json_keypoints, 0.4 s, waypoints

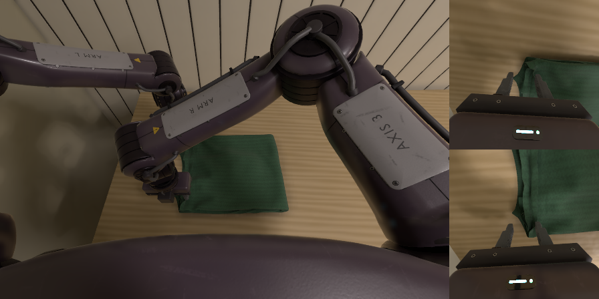R 305 144 49, 0 -1 -100, 0 -100 1, 46. L 505 143 50, 0 -1 -100, 0 -100 1, 46. Base. Head 0 58. Camera 125 2 601, 53 0 -85, 0 -100 0
{"right": {"points": [304.2, 144.7, 169.5, 304.7, 176.7, 49.1, 304.9, 110.3, 49.8]}, "left": {"points": [504.6, 144.9, 169.8, 504.6, 110.2, 50.3, 504.5, 176.1, 49.3]}, "base": [0.0, 0.0, 0.000], "head": [-0.003, 1.012]}

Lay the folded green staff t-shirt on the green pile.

{"right": {"points": [304.0, 140.7, 202.0, 304.4, 173.6, 82.0, 304.6, 107.2, 82.1]}, "left": {"points": [505.0, 141.3, 202.4, 504.8, 107.6, 82.6, 504.8, 173.4, 82.1]}, "base": [-0.1, -0.1, 0.000], "head": [-0.005, 1.011]}
